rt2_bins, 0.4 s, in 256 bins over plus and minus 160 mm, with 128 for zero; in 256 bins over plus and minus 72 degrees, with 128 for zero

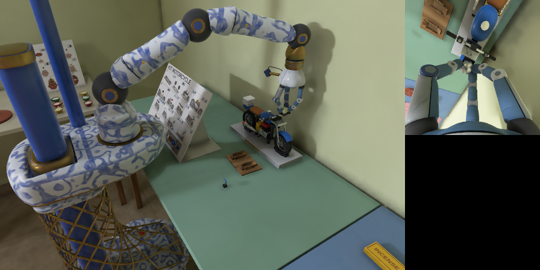R 627 -226 212, -1 0 -100, 100 -7 -1, 14, tips 0 -30 147, 7 3 146, -7 4 147. Base. Camera -70 -856 674, 40 74 -54, 87 -49 -3

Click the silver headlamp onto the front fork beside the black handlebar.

0 128 128 112 128 128 128 255 128 128 128 129 127 128 128 128 128 128 128 128
